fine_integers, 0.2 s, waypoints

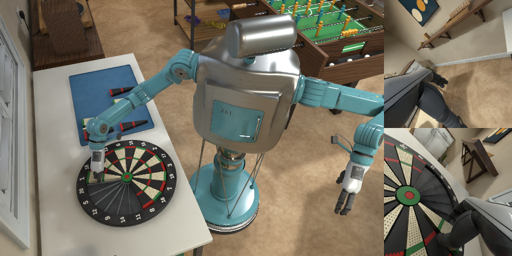R 425 -498 46, 5 -13 -99, 94 34 0, 18, tips 15 24 124, 15 70 126, 6 44 63. L 353 400 271, 0 0 -100, -100 0 0, 96, tips 15 12 123, 21 -106 124, 4 -106 125. Base. Camera 984 62 1149, -64 -18 -74, -31 95 3
42497,-49837,4591,17375,24822,-1170,1805,1472,2433,12439,1516,7038,12560,625,4438,6323,35272,39953,27098,22210,-22216,4,9600,1511,1197,12310,2121,-10566,12424,409,-10619,12530,0,0,0

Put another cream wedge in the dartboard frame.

42446,-49889,4497,17380,24824,-1152,2182,1483,2198,12443,1513,7153,12554,627,4443,6318,35281,39924,27110,22206,-22218,-5,9600,1512,1197,12310,2121,-10566,12424,409,-10619,12530,-4,-5,-1
